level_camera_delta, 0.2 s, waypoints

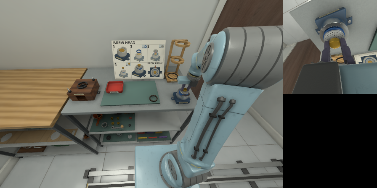R 292 419 432, 0 100 0, -100 -1 7, 24. Base. Camera 516, 0 73 68, 100 0 0

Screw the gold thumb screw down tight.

R500501498500518500476 B500500500
